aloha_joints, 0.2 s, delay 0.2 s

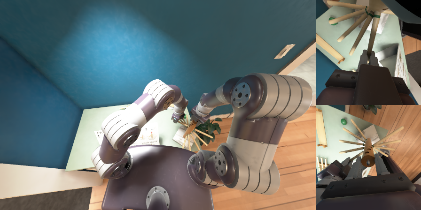R joints 4 -4 34 121 -1 28 -136, 324 -208 325, 1 -1 -100, -74 -67 0, 37. L joints -42 36 31 81 1 34 -74, 375 -100 221, -2 0 -100, -91 42 2, 11. Torso joints 808. Base. Camera 13 4 933, 57 4 -82, 8 -100 0
[-0.738, 0.622, 0.533, 1.407, 0.016, 0.592, -1.285, 0.11, 0.066, -0.064, 0.596, 2.105, -0.011, 0.493, -2.365, 0.40, 0.808, 0.000, 0.000, 0.000]

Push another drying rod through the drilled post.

[-0.729, 0.710, 0.479, 1.298, 0.008, 0.661, -1.526, 0.00, 0.068, -0.064, 0.595, 2.106, -0.002, 0.497, -2.139, 0.00, 0.808, 0.000, 0.000, 0.000]
